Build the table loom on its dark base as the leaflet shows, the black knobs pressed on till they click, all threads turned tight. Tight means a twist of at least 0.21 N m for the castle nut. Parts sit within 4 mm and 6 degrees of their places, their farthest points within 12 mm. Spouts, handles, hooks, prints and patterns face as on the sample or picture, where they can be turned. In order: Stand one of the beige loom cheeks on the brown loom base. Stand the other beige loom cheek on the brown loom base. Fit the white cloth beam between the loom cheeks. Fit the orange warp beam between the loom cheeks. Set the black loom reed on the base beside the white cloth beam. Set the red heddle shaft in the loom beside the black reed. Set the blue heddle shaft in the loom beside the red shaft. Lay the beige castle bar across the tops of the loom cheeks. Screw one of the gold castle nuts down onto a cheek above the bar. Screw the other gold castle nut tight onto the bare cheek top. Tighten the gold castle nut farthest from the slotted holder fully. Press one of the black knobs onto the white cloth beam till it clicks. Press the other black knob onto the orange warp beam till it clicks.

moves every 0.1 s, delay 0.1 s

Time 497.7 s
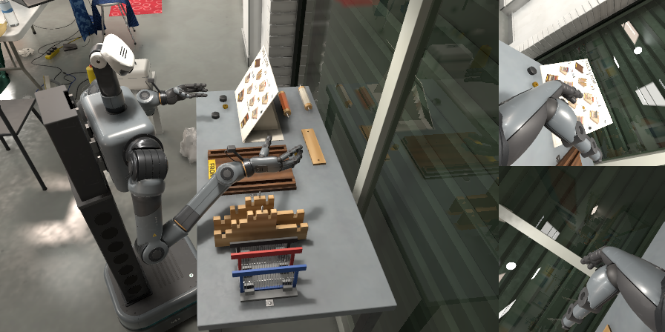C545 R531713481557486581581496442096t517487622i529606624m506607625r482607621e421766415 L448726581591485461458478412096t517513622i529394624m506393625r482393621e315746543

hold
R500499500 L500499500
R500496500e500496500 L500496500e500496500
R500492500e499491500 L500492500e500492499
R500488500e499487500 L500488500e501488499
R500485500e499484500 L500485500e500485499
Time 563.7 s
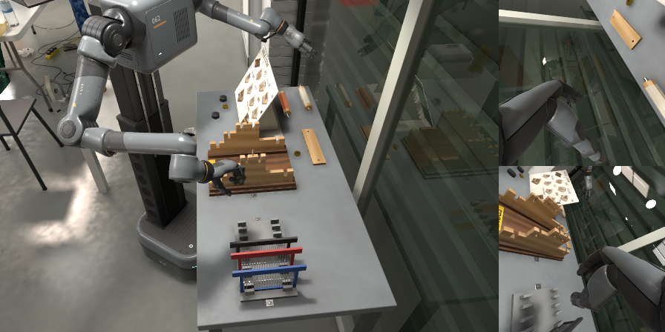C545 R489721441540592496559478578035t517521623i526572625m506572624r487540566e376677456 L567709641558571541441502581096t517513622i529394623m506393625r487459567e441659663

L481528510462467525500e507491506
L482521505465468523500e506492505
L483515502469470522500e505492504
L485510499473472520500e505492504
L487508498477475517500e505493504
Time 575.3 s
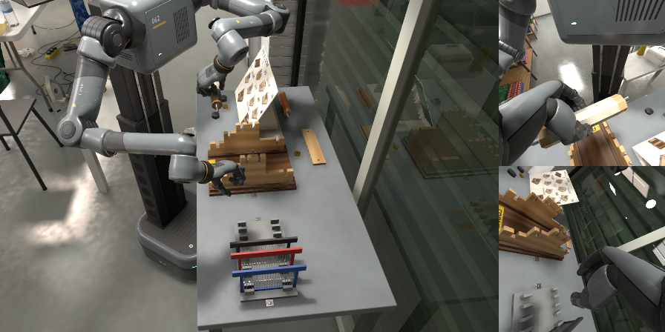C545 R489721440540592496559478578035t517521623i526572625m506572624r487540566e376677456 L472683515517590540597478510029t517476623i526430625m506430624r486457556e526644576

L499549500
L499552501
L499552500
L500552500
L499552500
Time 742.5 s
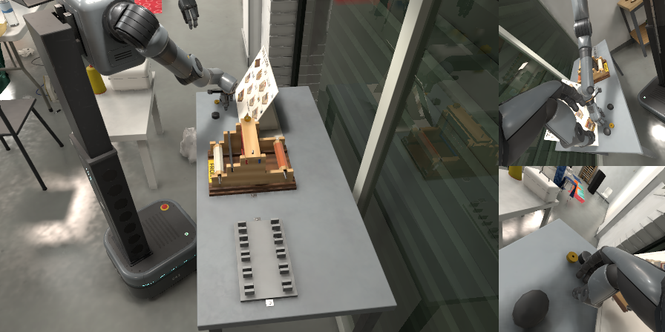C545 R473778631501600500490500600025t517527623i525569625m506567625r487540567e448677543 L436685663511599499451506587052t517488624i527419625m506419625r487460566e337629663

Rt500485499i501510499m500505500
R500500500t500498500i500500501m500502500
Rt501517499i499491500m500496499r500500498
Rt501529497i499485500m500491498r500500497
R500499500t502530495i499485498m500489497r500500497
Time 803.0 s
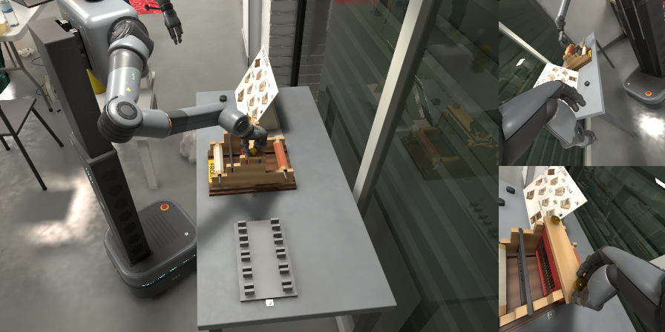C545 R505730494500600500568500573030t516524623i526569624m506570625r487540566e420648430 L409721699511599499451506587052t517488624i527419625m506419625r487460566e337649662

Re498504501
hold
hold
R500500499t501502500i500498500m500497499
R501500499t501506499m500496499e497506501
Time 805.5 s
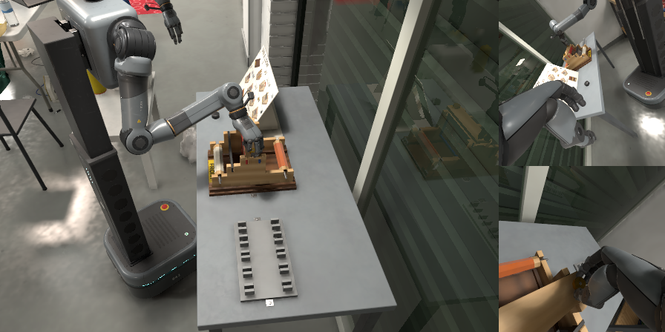C545 R505730494500600500561501421018t514530623i525565624m506562624r486543557e409701477 L409721699511599499451506587052t517488624i527419625m506419625r487460566e337649662

Rt510529488i499486495m500488495
Rt507523492i499489496m500491496
R502500500500498500500t503508498i500496499m500497499
R502500500500496500500t500499500i500501500m500501500
R501500500500496500500t500499500i500502500m500502500
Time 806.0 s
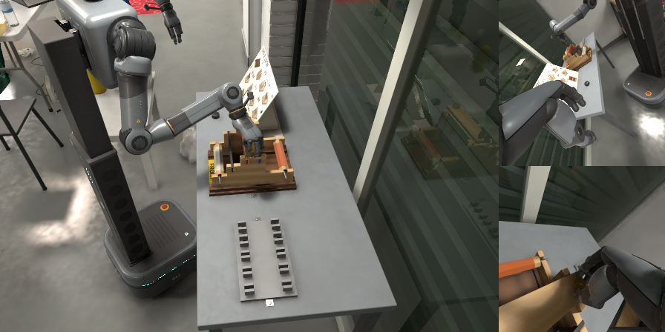C545 R505730494500600500563500422018t514529623i525565624m506563624r486543556e409701477 L409721699511599499451506587052t517488624i527419625m506419625r487460566e337649662

R501500500500495500500t500499500i500502500m500502500
R501500500500488500500t501498500i500502500m500503500
R500500500500479501500t501497500i500504500m500504500
R499499499500470500500t501497500i500503500e487480466
R499500498500463500500r500499502
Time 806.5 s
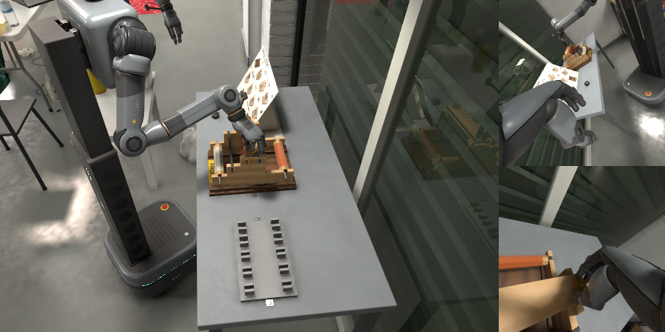C545 R505730494499600500581501441027t514525623i526569624m506567624r486543556e406698471 L409721699511599499451506587052t517488624i527419625m506419625r487460566e337649662

R499500498500459500500t502499500m500502500r500499505
R500499499500460499500r500499505
R500499500500468499500r500499505e499468467
R500500500501478500500r500499505
R500500500501487500500m500501500r500499505
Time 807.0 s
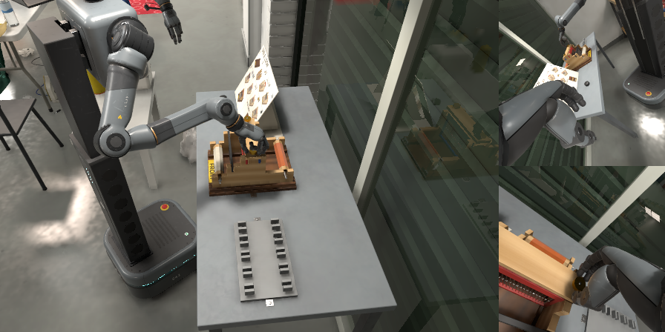C545 R505730493500600499600500504030t516524623i526570624m506569624r487541563e401682450 L409721699511599499451506587052t517488624i527419625m506419625r487460566e337649662

R500500500500494500500m500500501
R500499500500498500500t501500500
hold
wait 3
R499501499t501511498i500495499m500494498r500500499
Rt500501500i500499500m500497499r500500501
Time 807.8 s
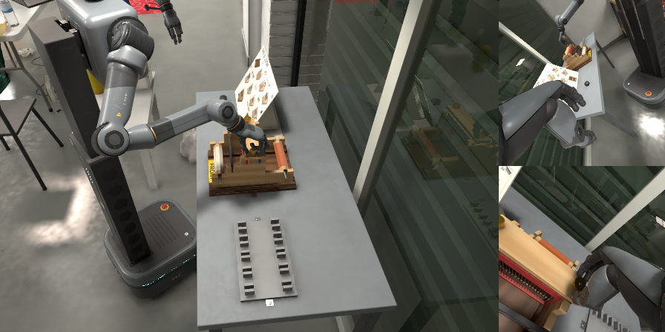C545 R505730493500600500599500513030t517524623i526570624m506570625r487540567e402678446 L409721699511599499451506587052t517488624i527419625m506419625r487460566e337649662

Rt500502500i500496500m500495500r500500501
Rt499496501i500502501m500497501
Rt500499500i500500501m500499500r500500499
Rt502521494i499490497m500492496r500500498
Rt505540482i498479492m500483491r500500497
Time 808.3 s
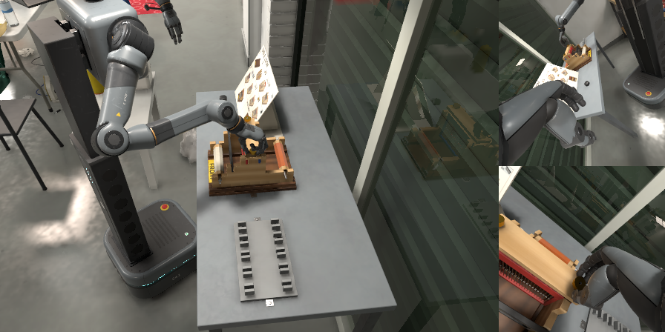C545 R505731493500600500599500513024t517526623i525569625m506564624r487540567e402678446 L409721699511599499451506587052t517488624i527419625m506419625r487460566e337649662

Rt506543477i498476490m500480489r500500497
Rt505536483i498480493m500484493r500500497
Ri498478492m500483492r500500497
R501500501500501500500t506540479i498476491m500481491r500500497
R500500501500508500500t507543475i498474490m500479489r500500497
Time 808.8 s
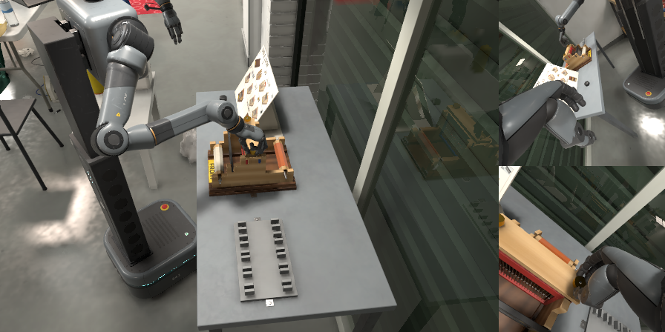C545 R505731493500600500599500512016t517531622i525567624m506562623r487540562e402678446 L409721699511599499451506587052t517488624i527419625m506419625r487460566e337649662

R500500501500516500500t507543476i498475490m500480490r500500497
R500500501500524500500t507539479i498477491m500482491
R500500500500531500500t508537481i498479492m500483491r500501498
R501500500500534500500t509533485i499482494m500484493r500501498
R501500500500533500500t511529488i499485495m500485493e511525531
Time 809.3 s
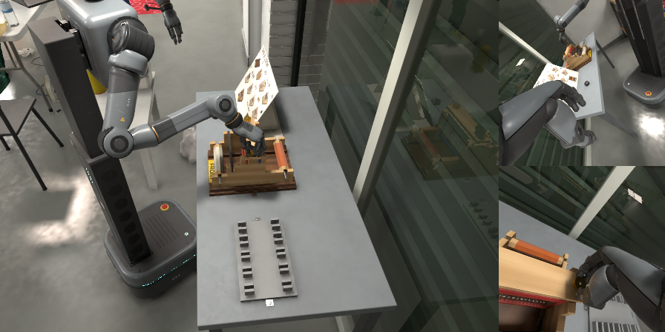C545 R505731494500600500597500477016t512532622i525565624m506563624r487541559e400688457 L409721699511599499451506587052t517488624i527419625m506419625r487460566e337649662

R500500501500527500500t512526490i499487496m500488495r500501499
R501500501500520501500t512523492i499488497m500493497
R501500501500511501500t512520494i499490497m500495498r500501499
Rt512519494
Rt512518494m500496498
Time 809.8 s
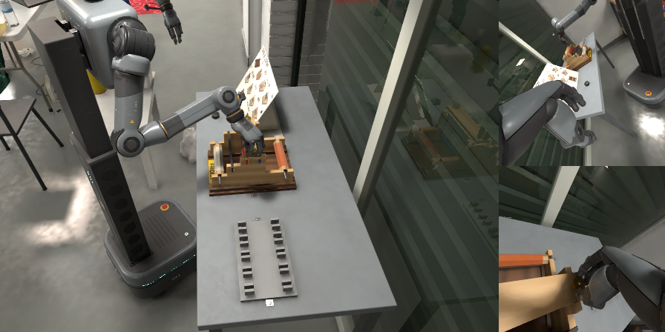C545 R504731493500600500578501438015t512531622i525567625m506559623r486542557e405698469 L409721699511599499451506587052t517488624i527419625m506419625r487460566e337649662

R502500502500500500500m500498499
Rt507515495i499490497
R504500503500498500500t501505499i500497499
R504499503500495500500t499499500i500501500m500501500
R503499503500494500500t500499500i500501500m500502500
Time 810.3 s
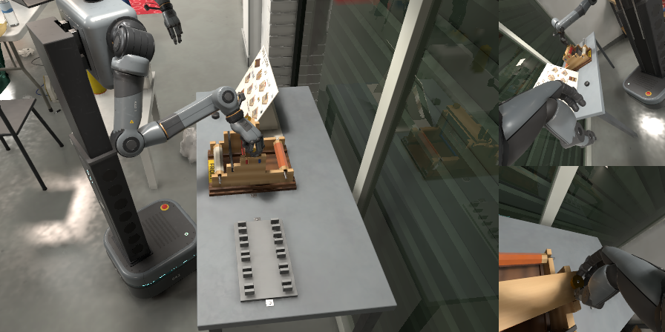C545 R504731493499600500579500438015t514531622i525567625m506557622r486542556e405698469 L409721699511599499451506587052t517488624i527419625m506419625r487460566e337649662

R503499502500493500500t501499500i500502500m500503501
R502500502501486500500t501499500i500502500m500503501
R501500502501477500500t502496500i500504500m500507501r500499502
R500500501500466500500t503495500i500502500m500509501r500499505e490472464
R500500500500459499500t503495501i500499500m500510502r500499505
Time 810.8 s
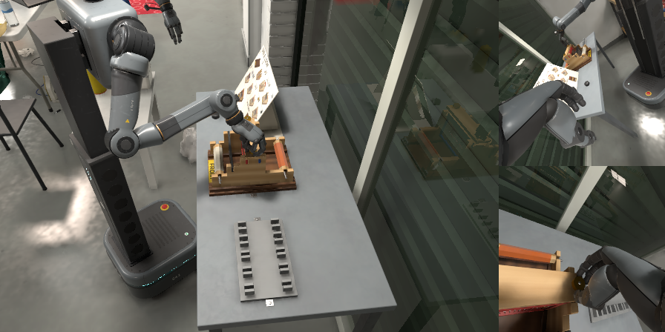C545 R505730494499600500593501463025t514526623i526571625m506564623r487542557e402694463 L409721699511599499451506587052t517488624i527419625m506419625r487460566e337649662

R500499500500464499500t502498501m500506501r500499506
R500499499501475500500i500499500m500501501r500499505 L501500499
R500500499501485500500r500499504
R500500500500493500500r500500503
hold
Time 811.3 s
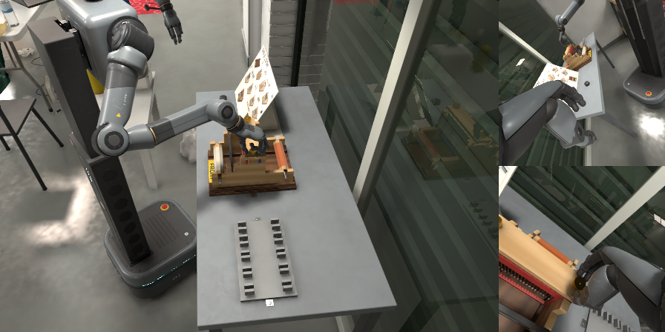C545 R505731493500600500599500511030t516523624i526570625m506570625r487540565e401679447 L409721699511599499451506587052t517488624i527419625m506419625r487460566e337649662

hold
hold
R499500500501499500500t500503500i500497500m500497500
Rt501507499m500497499
R500501501t502524493i499489497m500489496r500500498 L499500500
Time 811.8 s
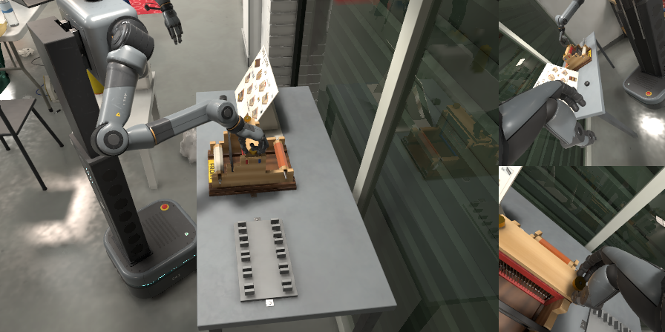C545 R504730493500600501599500513027t516525624i526569625m506568625r487540567e401678447 L409721699511599499451506587052t517488624i527419625m506419625r487460566e337649662

Rt500503500i500499500m500496500r500499500
Rt500502500i500498500m500499501
Rt503523492i499487496m500490496r500500499
Rt506542478i498477491m500480490r500500497
Rt506542477i498477491m500480490
Rt507543476i498476491m500480490r500500497
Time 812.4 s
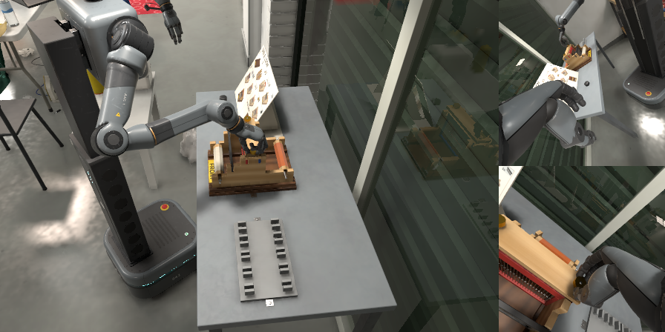C545 R504731494500600501599500513017t517532622i525566624m506564623r487540564e401678447 L409721699511599499451506587052t517488624i527419625m506419625r487460566e337649662

R501500500500501500500t508545472i498474489m500478488r500500497
R501500500500507500500t507544473m500478489r500500497
R501500500500513500500t507542476i498476490m500480490r500500497
R501500500500520500500t506538479i498478491m500482491r500500497
R501500500500525500500t507534483i498481493m500484492e501523523
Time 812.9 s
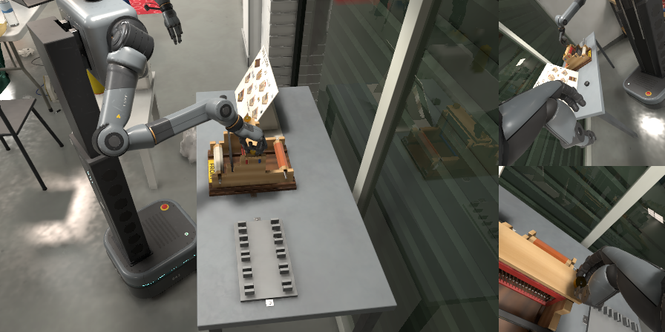C545 R504731494500600501600500499016t515532622i525566624m506564623r487540560e400681450 L409721699511599499451506587052t517488624i527419625m506419625r487460566e337649662

R501500499499523500500t508531485i499483494m500485493r500501498
R501500498499517500500t511530487i499484495
R500500497500510501500t512529487i499485495r500501499 L501499499
R500500499t512529488m500488495r500502499
R501500500500501500500
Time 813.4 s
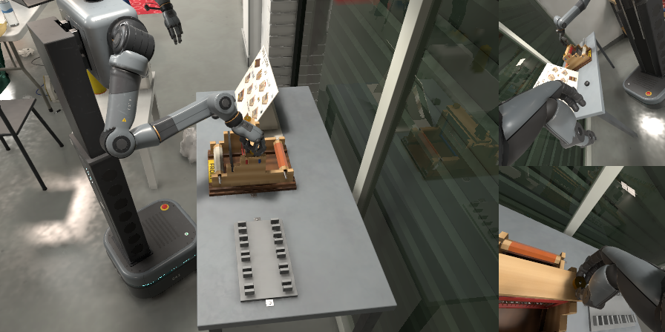C545 R504731494500600500595500469016t512532622i525566624m506563623r487541557e401690459 L409721699511599499451506587052t517488624i527419625m506419625r487460566e337649662

R501500501t511531486i499483494m500488495 L499500501
hold
L500500500
R501500501500504500500t511533485i498482494
R501500501500508500500
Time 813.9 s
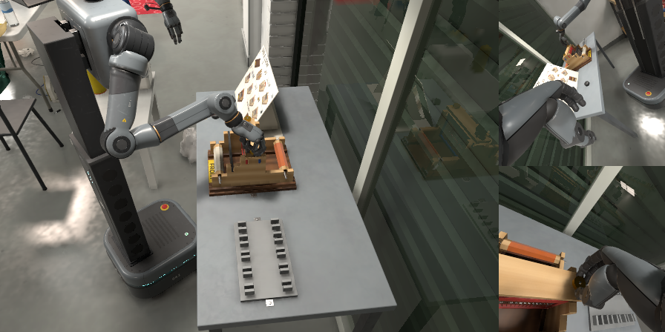C545 R504731494500600500595500467016t513532622i525566624m506562623r486543556e401691460 L409721699511599499451506587052t517488624i527419625m506419625r487460566e337649662

R501500501500509500500
R501500502501509500500
Rt512531486m500492497
R502500502500502500500t512529487i498482494m500494497
Rt512527488i498483494
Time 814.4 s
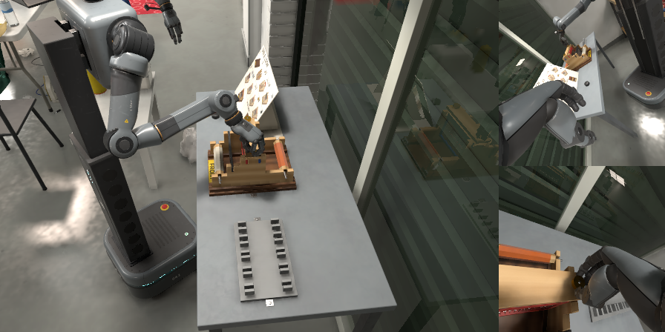C545 R504731493500600501590500456014t514532622i525566624m506560622r486543556e402694464 L409721699511599499451506587052t517488624i527419625m506419625r487460566e337649662

Rt512526489m500495498
R502500502500501500500i499484495m500496499
R502500502500504500500
R502500502500508500500
R502500502501510500500t512525490
R503500503501509500500t512524491m500497499
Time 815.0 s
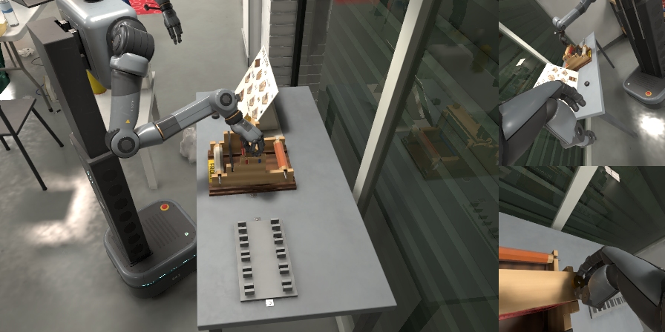C545 R504731493500600500587500451015t514532622i525567625m506560622r486543556e402695465 L409721699511599499451506587052t517488624i527419625m506419625r487460566e337649662

R503500503500506500500t513523491i498484495m500498499
Rt513523491i499485495
Rt513522491m500498499
Rt513524491
Rt513527488i498483494m500496498
R503500502500504500500t513530487i498482494m500495498
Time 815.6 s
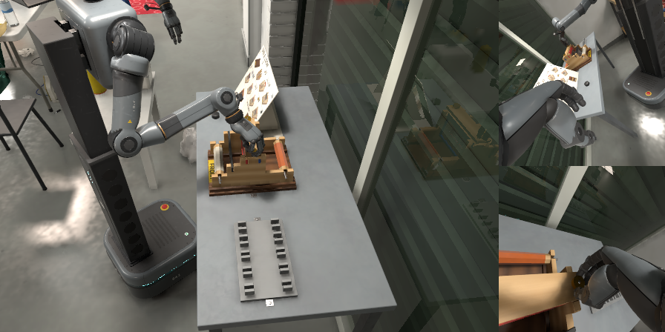C545 R504731494500600500583500444016t515531622i525567625m506560622r486543556e403697468 L408721699511599499451506587052t517488624i527419625m506419625r487460566e337649662

R503500502500508500500t513530486i498481493
R503500502501510500500t513531486m500495498e508506508
R503501502501509500500
R503500502500506500500
Rt510524490i499485495m500496498
